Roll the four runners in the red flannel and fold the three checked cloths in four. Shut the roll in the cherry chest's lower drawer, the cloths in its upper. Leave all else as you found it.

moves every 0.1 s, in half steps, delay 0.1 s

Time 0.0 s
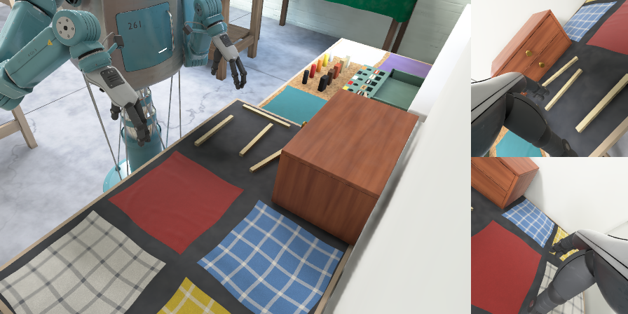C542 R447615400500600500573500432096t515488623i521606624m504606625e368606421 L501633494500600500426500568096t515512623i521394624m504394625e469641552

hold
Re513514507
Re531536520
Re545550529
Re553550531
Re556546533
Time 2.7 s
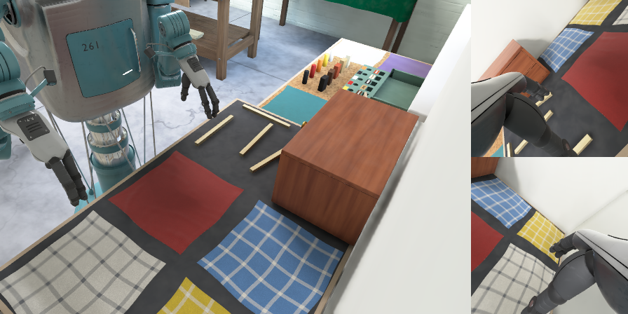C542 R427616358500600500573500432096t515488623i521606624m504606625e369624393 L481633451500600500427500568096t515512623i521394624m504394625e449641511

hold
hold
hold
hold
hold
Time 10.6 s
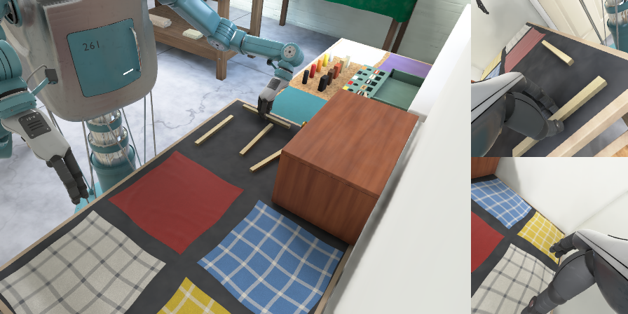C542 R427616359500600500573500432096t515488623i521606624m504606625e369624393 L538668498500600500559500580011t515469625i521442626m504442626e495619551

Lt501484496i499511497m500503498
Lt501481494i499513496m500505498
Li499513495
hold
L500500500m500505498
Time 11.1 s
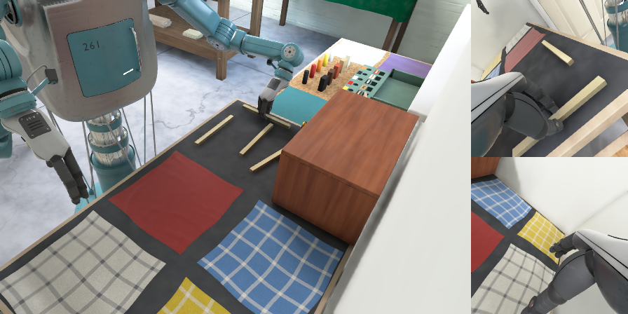C542 R427616359500600500573500432096t515488623i521606624m504606625e369624393 L538668498499600500559500580009t515467625i522443626m504442625e495619551

hold
hold
L500498500
hold
hold
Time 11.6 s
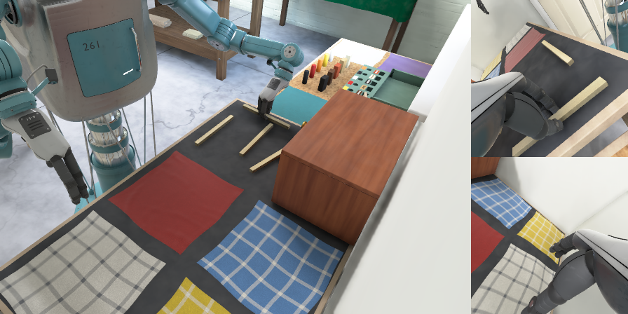C542 R427616359500600500573500432096t515488623i521606624m504606625e369624393 L538668498499600500559500580009t515467625i522444626m504442625e495619551

L500500500
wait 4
L500494500
L500484500t503482494
L500472500
L496466499500498500500
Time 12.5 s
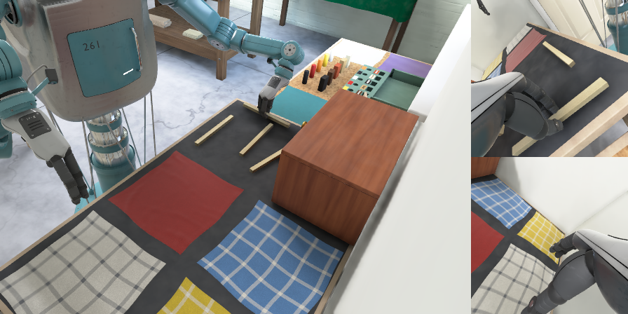C542 R427616359500600500573500432096t515488623i521606624m504606625e369624393 L538666498500600500559500580009t515467625i522444626m504442625e496619551

L493470495500490500500
L489480490500482500500
L482488485500476500500
L477496481500472500500
L477500481500468500500
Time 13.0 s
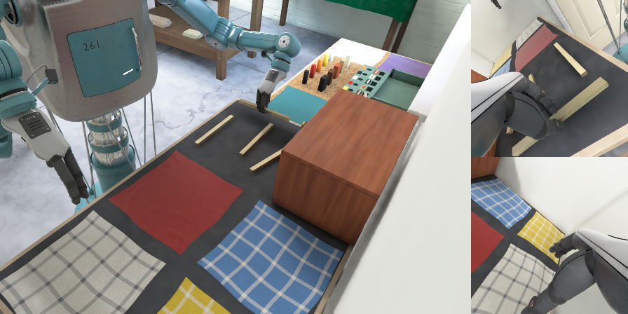C542 R427616359500600500573500432096t515488623i521606624m504606625e369624393 L534660495500600500547500588009t515467625i522444626m504442625e493620555

L478500479500468500500
L476500479500468500500
L476500479500468500500
L477500481498468499500
L477500481498468499500
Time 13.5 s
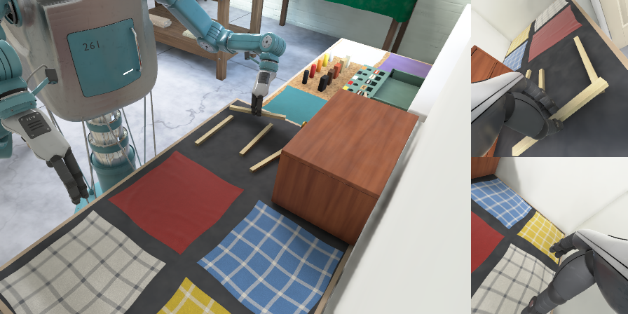C542 R427616359500600500573500432096t515488623i521606624m504606625e369624393 L528660490500600501519499598009t515467625i522444626m504442625e485625558

L477500481500468500500
L476498479499468502500
L476498479500468500500e465524492
L478500479500468500500
L477502481500468500500
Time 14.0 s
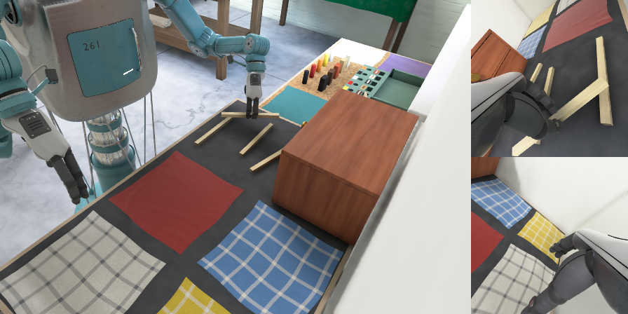C542 R427615359500600500573500432096t515488623i521606624m504606625e369624393 L522660484500600500489500599009t515467625i522444626m504442625e477631559

L475500481500468500500
L475500481500468500500
L478500479500470500500
L478500479500470500500
L476500479500468500500
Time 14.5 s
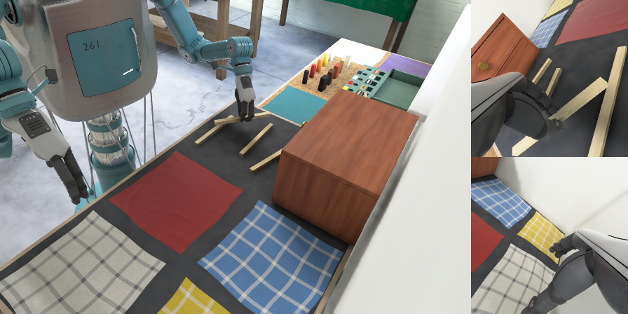C542 R427616359500600500573500432096t515488623i521606624m504606625e369624393 L516660479500600500461500592009t515467625i522444626m504442625e468636555

L475498481500468500500
L475498481500468500500
L478500479500468500500
L476500479500468500500
L476500479503468499500
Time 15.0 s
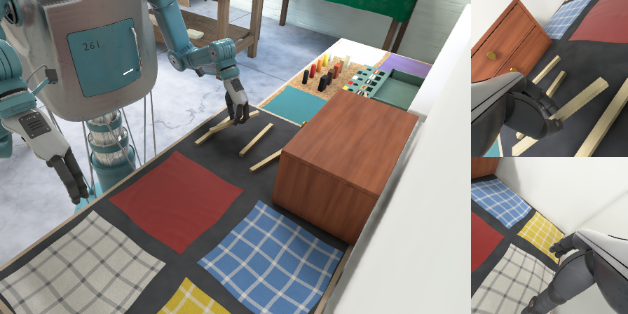C542 R427616359500600500573500432096t515488623i521606624m504606625e369624393 L509660474500600500435500576009t515467625i522444626m504442625e459641548

L478500479501468498500e473510467
L478500479500470500500e488504481
L479504482500474500500e498502489
L483512483500482500500e506498500
L488522487500490500500e512498508
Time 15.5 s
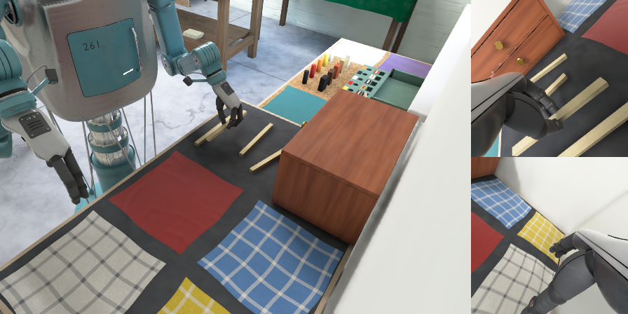C542 R427616359500600500573500432096t515488623i521606624m504606625e369623393 L503660469500600500417500556009t515467625i522444626m504442625e453643541

L493526491e505498510
L496526494e495500507
L497522497e494500504
L498518499t504482494i498513495m501506497
L500514500
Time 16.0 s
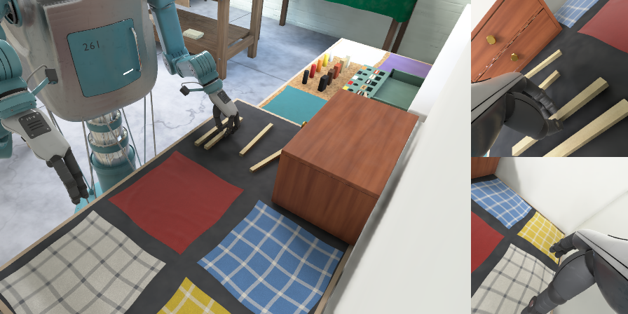C542 R427616359500600500573500432096t515488623i521606624m504606625e370624393 L502666467500600500416500554009t515467625i522444626m504442625e454643543

L500508500
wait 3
Lt501491498i500507498m500502499
Lt499500500i500501500m500501500
Lt500501500i500499500m500499500
Lt500501500i500498500m500498500
